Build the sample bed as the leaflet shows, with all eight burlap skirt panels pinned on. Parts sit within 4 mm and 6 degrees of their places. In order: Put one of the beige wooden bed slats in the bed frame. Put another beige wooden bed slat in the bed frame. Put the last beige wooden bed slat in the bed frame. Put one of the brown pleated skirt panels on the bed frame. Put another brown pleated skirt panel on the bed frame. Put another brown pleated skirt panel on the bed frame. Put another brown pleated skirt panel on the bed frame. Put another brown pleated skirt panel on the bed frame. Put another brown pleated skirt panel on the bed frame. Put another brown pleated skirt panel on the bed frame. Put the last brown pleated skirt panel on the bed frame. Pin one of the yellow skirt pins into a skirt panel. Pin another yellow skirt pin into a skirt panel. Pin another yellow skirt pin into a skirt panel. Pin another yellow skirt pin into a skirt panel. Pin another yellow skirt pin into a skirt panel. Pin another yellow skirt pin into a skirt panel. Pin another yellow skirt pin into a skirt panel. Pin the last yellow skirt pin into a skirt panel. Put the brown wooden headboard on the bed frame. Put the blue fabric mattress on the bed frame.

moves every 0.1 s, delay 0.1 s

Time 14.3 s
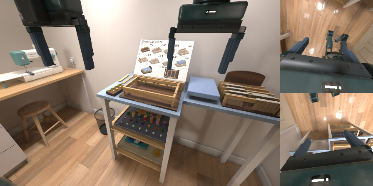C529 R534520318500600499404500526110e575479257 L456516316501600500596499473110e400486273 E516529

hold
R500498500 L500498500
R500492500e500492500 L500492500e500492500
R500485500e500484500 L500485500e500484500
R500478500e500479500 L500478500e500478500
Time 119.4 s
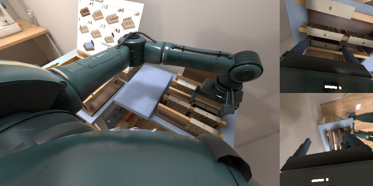C552 R623531310500600500448500414110e605488238 L567597310503600506418499558101e494546331 E531552

L500500500500500500460
L500500500500500500490
L500500500500500500490
L500500500500500500490
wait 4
L499496497504500497500
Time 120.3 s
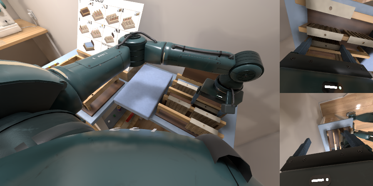C551 R623531310500600500448500414110e605488238 L567597310503600506418499558093e494546331 E531552

L497491495507500495500e496489504
L497481497506500496500e498486503
L499471499e502482501
L501459500e503478500
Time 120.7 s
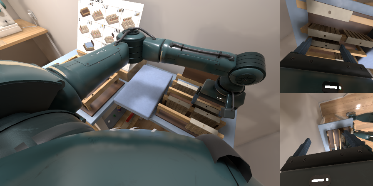C551 R623531310500600500448500414110e605488238 L566593308508599513418499558093e493543332 E531552

L499450501
L491453506500497500500
L482463512500493501500
L470475519499485501500e472477513
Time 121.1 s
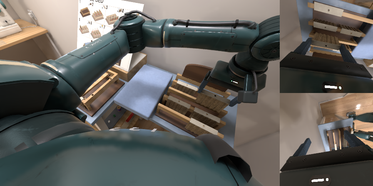C551 R623531310500600500448500414110e605488238 L565575309508599514417499556093e493533333 E531552

L460485524499476501500e463481516
L457494525499469501500e459483515
L460498523499466501500e463485511
L463500522499465501500e467489508
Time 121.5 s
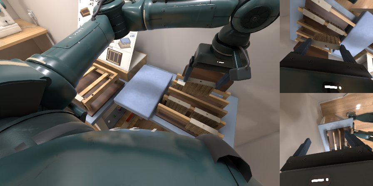C552 R623531310500600500448500414110e605488238 L550567318503599514404499528093e479526339 E531552

L463500522499465501500
L463500522499465501500
L463500522499465501500
L463501521500466501500e464492502
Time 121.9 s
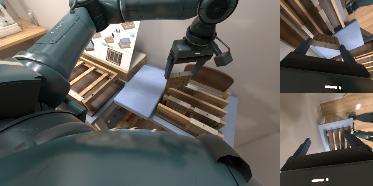C552 R623531310500600500448500414110e605488238 L534567327496599512403499477093e464523342 E531552

L463501520500466501500e465487499
L464499521500465500500
L464500521499465500500
L464500521499465500500
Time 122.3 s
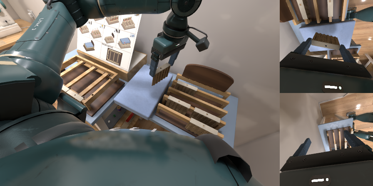C551 R623531310500600500448500414110e605488238 L519567336491599509426499433093e449520342 E531552

L464500521500465500500
L464500521500465500500
L464500521500465500500e468502492
L464501521500466500500e467501490
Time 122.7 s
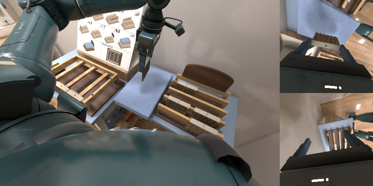C551 R623531310500600500448500414110e605488238 L504567345489599503469499405093e435523340 E531552

L465500521500466500500
L465500520500465500500
L465500520500465500500
L464500521501466500500
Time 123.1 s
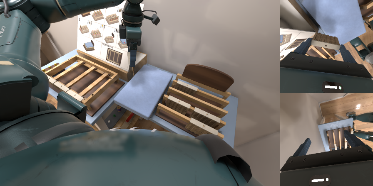C551 R623531310500600500448500414110e605488238 L489567354490599497519499402093e422524336 E531552

L464500522501466500500
L463502523501466500500
L461505524501467500500
L461514523501474500500
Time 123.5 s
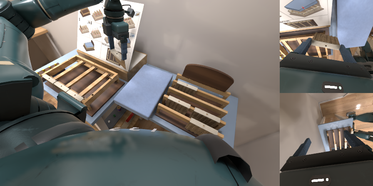C551 R623531310500600500448500414110e605488238 L474568363494600494564499423093e412527331 E531552

L466524520500482500500e483506488
L477537512500491501500
L489545504
L495543498501500500500
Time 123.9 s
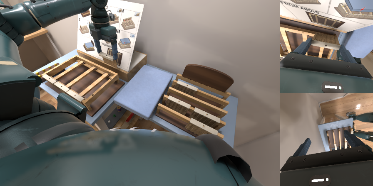C551 R623531310500600500448500414110e605488238 L460578371496600492583499445093e405530326 E531552

L498532496
L499517497
hold
hold
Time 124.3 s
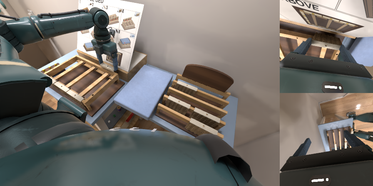C551 R623531310500600500448500414110e605488238 L458592370496600493583499445093e403533325 E531552

hold
L500500500
hold
L499501499
L498501498499500501500
L497501497
L497502497500500501500
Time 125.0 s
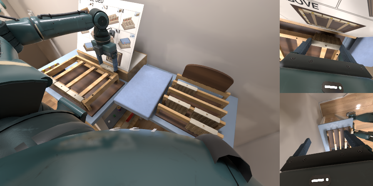C551 R623531310500600500448500414110e605488238 L458592369496600493583500445093e403534325 E531552

L498503498500500501500
L499505500
L500506500
L500506500
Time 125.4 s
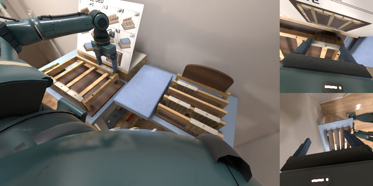C551 R623531310500600500448500414110e605488238 L457593369494600492583500445093e402534324 E531552

L500504500
hold
hold
hold
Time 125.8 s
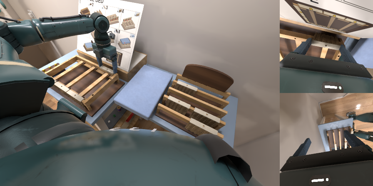C551 R623531310500600500448500414110e605488238 L457595369494600492583500445093e403534324 E531552

L500500500500500500514
hold
hold
hold
hold
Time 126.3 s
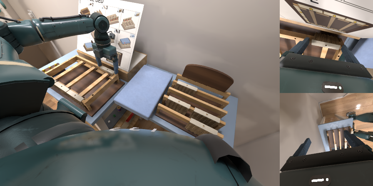C551 R623531310500600500448500414110e605488238 L457595369494600492583500445107e403534324 E531552

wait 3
L500497500
L500490500
L500485500
L500484500
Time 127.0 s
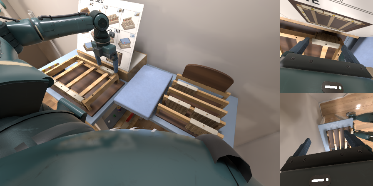C552 R623531310500600500448500414110e605488238 L457592369494600492583500445107e402534324 E531552

L500487500
L500492500
hold
L500500500
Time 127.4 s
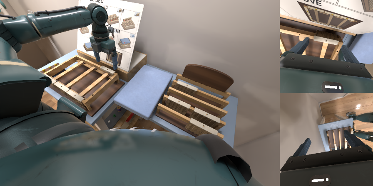C551 R623531310500600500448500414110e605488238 L457588369494600492583500445107e402533324 E531552

hold
L503497499500500500460
L508489495500500500460
L518484489500502500460
L532487480500507500460
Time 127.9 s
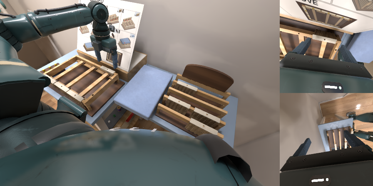C552 R623531310500600500448500414110e605488238 L459585367494600492583500445093e403533324 E531552

L542493474501513499460
L546498471501521499460
L547500471501527499463e524493516
L548501471501531498500
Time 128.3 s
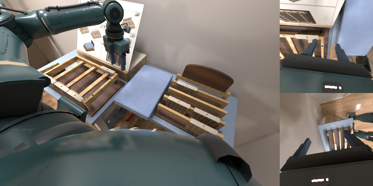C551 R623531310500600500448500414110e605488238 L477582356493600495568501427057e409532329 E531552

L548500470501531498500
L548500470500531498500
L548500470500531498500
L547500470500532498500
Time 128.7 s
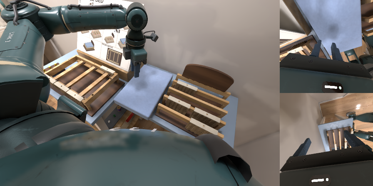C551 R623531310500600500448500414110e605488238 L497582344494600499529501404033e423529337 E531552

L547500470500532497500e542497512
L548500471500531497500e547495509
L548500471500531498500
L548500470500531498500
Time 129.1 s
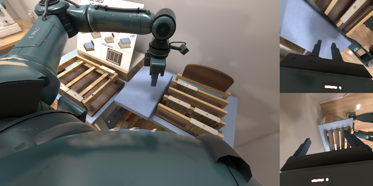C551 R623531310500600500448500414110e605487238 L517582332497600502483501401033e441527342 E531552

L547501470499528497500
L544507471499522498500
L538513476499516498500
L526519484500508499500
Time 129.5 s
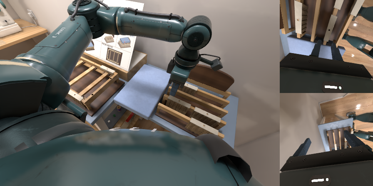C551 R623530310500600500448500414110e605488238 L536583319499600502448501414033e462528343 E531552

L513519492500502499500
L504511497e505501499
Le500498500
hold
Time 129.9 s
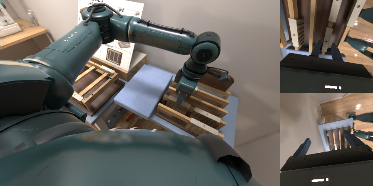C552 R623531310500600500448500414110e605488238 L541590316500600502444502417033e470532342 E531552

L500500500500500500500
L500503500
L500509500
L500515500
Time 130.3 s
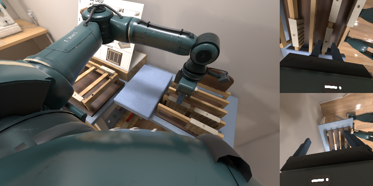C551 R623531310500600500448500414110e605488238 L541591316500600502444502417033e470532342 E531552

L500517500
L500514500
L500507500
hold
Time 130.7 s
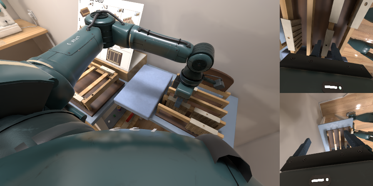C552 R623531310500600500448500414110e605488238 L541597316500600502444502417033e470535342 E531552

hold
L500500500500500500466
hold
hold
hold
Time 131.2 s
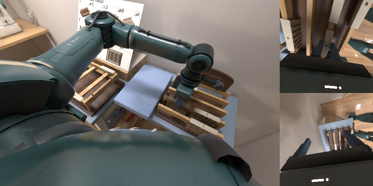C551 R623531310500600500448500414110e605488238 L541597316500600502444502417021e470536342 E531552

L500500500
hold
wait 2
L499487499
L499473499
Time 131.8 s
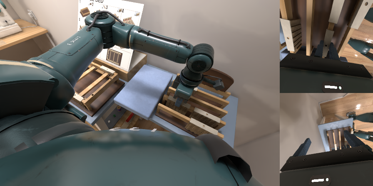C552 R623531310500600500448500414110e605488238 L541597316500600502444502417020e470536342 E531552

L499459498
L496453498e497475499
L489456504500498501500e489475500
L480464512500496501500
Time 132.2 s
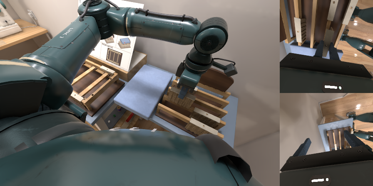C551 R623531310500600500448500414110e605488238 L540579315501600502445502417020e469528342 E531552

L469477521500490500500
L460487527500483500500
L456494529500475501500
L457498528500469501500e454498497
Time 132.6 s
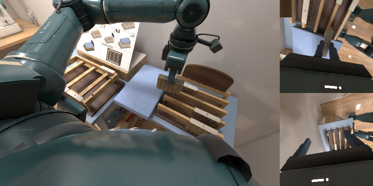C552 R623531310500600500448500414110e605488238 L526571324500600502461502408020e455523343 E531552

L459500527500467501500
L460500527500466500500
L460501527499466500500
L461501527499467501500
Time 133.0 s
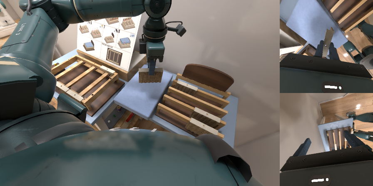C552 R623531310500600500448500414110e605488238 L508570336500600501509501400020e436524341 E531552

L461500526500467501500
L460500526500466501500
L460500526500466500500e467501484
L460500527500466500500
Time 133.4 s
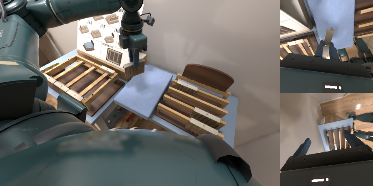C551 R623531310500600500448500414110e605488238 L492570347499600500555500417020e420526335 E531552

L461500527501467501500
L461500526500467501500
L461500526500467500500
L460500527501466500500
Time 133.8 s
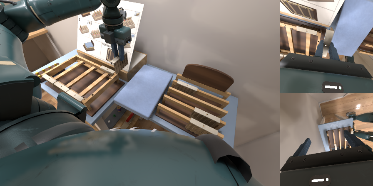C552 R623531310500600500448500414110e605488238 L475570358500600499588500453020e408528329 E531552

L460500527501466501500
L461500526500467501500
L461500526500467500500
L461500526501466500500
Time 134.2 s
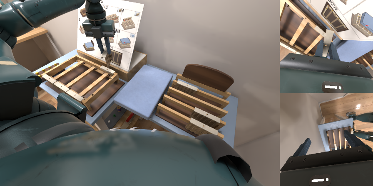C551 R623531310500600500448500414110e605488238 L459570369500600500600500500020e402530323 E531552

L461500526501466500500
L460500526500467500500
L460500527500467501500
L460501527501467501500
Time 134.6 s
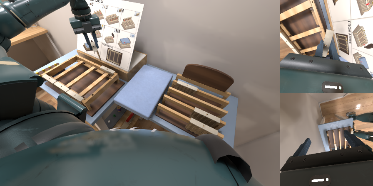C551 R623531310500600500448500414110e605488238 L442570380501600500588500548020e398531320 E531552

L459503528501470501500e503497502
L458506529501474500500e505495505
L461513527501481500500
L467522522501489500500
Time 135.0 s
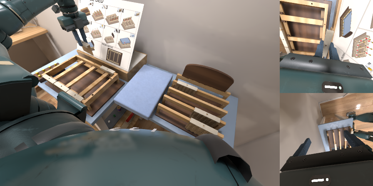C551 R623531310500600500448500414110e605488238 L424572392500600500561500580020e400530321 E531552

L479534512500496501500
L491542503500499501500
L497540497
L498531496
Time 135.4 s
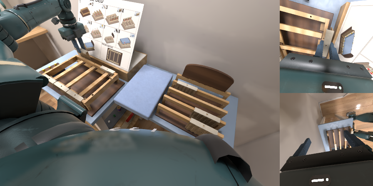C552 R623531310500600500448500414110e605488238 L417587396499600500555500584020e401532323 E531552

L499517497
hold
hold
hold
hold
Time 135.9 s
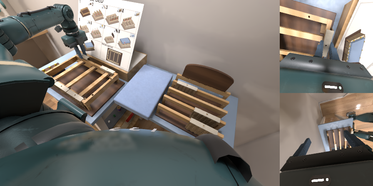C552 R623531310500600500448500414110e605488238 L416593395500600500555500583020e399534322 E531552

hold
L499500500
L498501499
L498502498
L498503497
L499504498
L499505499
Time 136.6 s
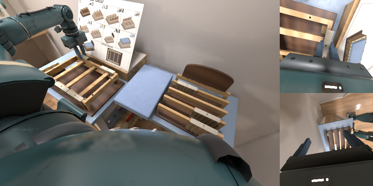C551 R623531310500600500448500414110e605488238 L415594395500600500555500583020e399535321 E531552

L500505500
L500506500
L500506500
L500505500
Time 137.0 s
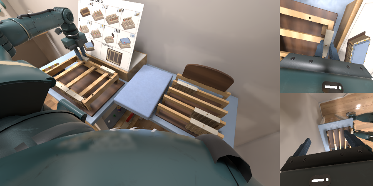C551 R623531310500600500448500414110e605488238 L415596395500600500555500583020e399535321 E531552

hold
L500502500
L500500500
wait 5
L500500500500500501514
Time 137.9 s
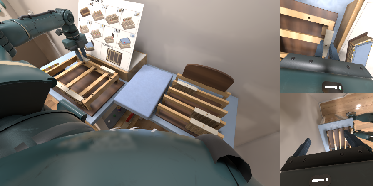C551 R623531310500600500448500414110e605488238 L415597394500600500555500583020e399535321 E531552

hold
hold
hold
hold
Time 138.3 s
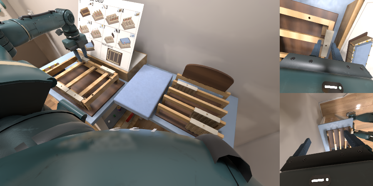C551 R623531310500600500448500414110e605488238 L415597394499600500555500583034e399535321 E531552

hold
L500488500
L502476499
L512471494
L524475487
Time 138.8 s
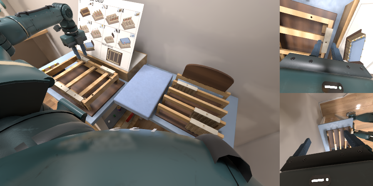C551 R623531310500600500448500414110e605488238 L416590394499600501555500583034e399534321 E531552

L536483480
L544491475500500499500
L548497473501500499500
L549500472501500499500
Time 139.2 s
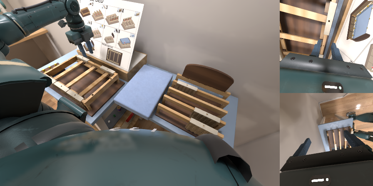C551 R623531310500600500448500414110e605488238 L432584385499600501555499583034e397534318 E531552

L550500473501500499500
L550500473501500498500
L549500473
L549501473501500499500e512496511
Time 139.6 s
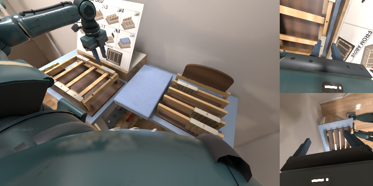C552 R623531310500600500448500414110e605488238 L453584374501600503555497583034e397534319 E531552

L550500474501500499500e516495514
L551500475501500498500e518495516
L551500476
L552500478501500499500
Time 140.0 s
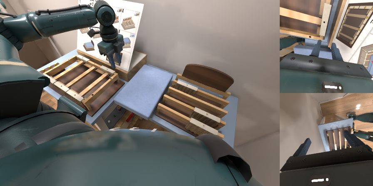C552 R623531310500600500448500414110e605488238 L474584363502600505555495583034e404532325 E531552

L552501480501501499500
L553501482501501499500
L554500484501500499500e542495521
L555499485501500498500e547495519
